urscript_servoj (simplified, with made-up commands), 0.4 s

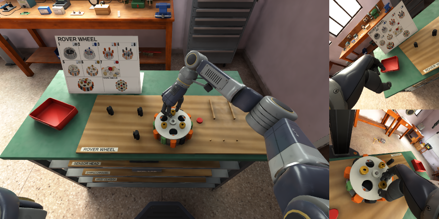R joints 13 70 -71 48 99 -93 -93, 518 -37 94, 0 -1 -100, -58 81 -1, 26, tips 15 26 124, 23 66 126, 7 68 125, -10 42 56, -22 42 51. L joints 94 69 -41 99 77 -102 -10, 358 499 303, 0 0 -100, -100 0 0, 25, tips 15 -19 125, 15 -75 126, 6 -44 75, -10 -40 66, -21 -39 59. Torso joints 604. Base. Head 0 52. Camera 109 1 638, 61 0 -79, 0 -100 0
right: servoj([0.2267, 1.2198, -1.2379, 0.8415, 1.7240, -1.6152, -1.6243])
right: rq_move(186)
right: set_thumb([0.015, 0.026, 0.124])
right: set_index([0.023, 0.066, 0.126])
right: set_middle([0.007, 0.068, 0.125])
right: set_ring([-0.010, 0.042, 0.056])
right: set_little([-0.022, 0.042, 0.051])
left: servoj([1.6338, 1.1993, -0.7183, 1.7248, 1.3403, -1.7844, -0.1720])
left: rq_move(188)
left: set_thumb([0.015, -0.019, 0.125])
left: set_index([0.015, -0.075, 0.126])
left: set_middle([0.006, -0.044, 0.075])
left: set_ring([-0.010, -0.040, 0.066])
left: set_little([-0.021, -0.039, 0.059])
set_torso([0.604])
set_base([0.000, 0.000, 0.0000])
set_head([0.0015, 0.9074])

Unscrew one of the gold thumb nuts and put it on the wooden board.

right: servoj([0.5403, 1.0716, -1.3118, 1.3754, 1.3985, -1.1662, -0.6331])
right: rq_move(179)
right: set_index([0.023, 0.069, 0.126])
right: set_middle([0.006, 0.069, 0.125])
right: set_ring([-0.010, 0.041, 0.060])
right: set_little([-0.021, 0.039, 0.057])
left: servoj([1.6329, 1.2009, -0.7180, 1.7208, 1.3402, -1.7840, -0.1737])
set_base([0.000, 0.000, -0.0003])
set_head([0.0028, 0.9068])
